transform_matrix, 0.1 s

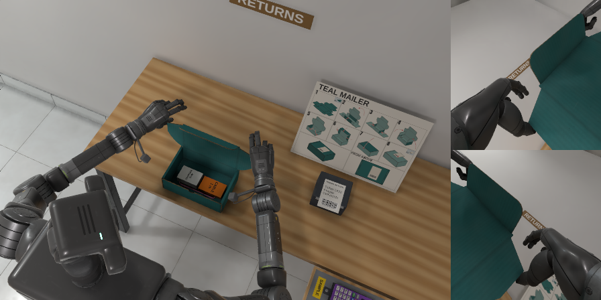R 641 -158 1006, 81 26 -53, 41 40 82, 62, tips 15 8 124, 24 85 125, 7 86 125, -10 40 66, -21 39 60. L 645 147 1008, 81 -27 -53, -40 41 -82, 63, tips 14 -8 124, 24 -85 126, 6 -86 125, -10 -40 66, -22 -39 60. Base. Camera -157 -322 2257, 50 17 -85, 40 -91 5
right matrix: -0.423 0.408 0.809 0.641 0.878 0.403 0.256 -0.158 -0.222 0.819 -0.529 1.006; gripper: 0.062; thumb: 0.015 0.008 0.124; index: 0.024 0.085 0.125; middle: 0.007 0.086 0.125; ring: -0.010 0.040 0.066; little: -0.021 0.039 0.060
left matrix: -0.436 -0.400 0.806 0.645 -0.871 0.413 -0.266 0.147 -0.227 -0.818 -0.529 1.008; gripper: 0.063; thumb: 0.014 -0.008 0.124; index: 0.024 -0.085 0.126; middle: 0.006 -0.086 0.125; ring: -0.010 -0.040 0.066; little: -0.022 -0.039 0.060
base: 0.000 0.000 0.000

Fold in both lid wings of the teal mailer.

right matrix: -0.445 0.394 0.804 0.635 0.869 0.408 0.281 -0.149 -0.217 0.823 -0.524 1.007; gripper: 0.063; index: 0.024 0.086 0.125; little: -0.022 0.039 0.059
left matrix: -0.460 -0.394 0.796 0.638 -0.861 0.418 -0.291 0.138 -0.218 -0.819 -0.531 1.009; gripper: 0.062; thumb: 0.015 -0.008 0.124; index: 0.024 -0.086 0.126; little: -0.021 -0.039 0.060
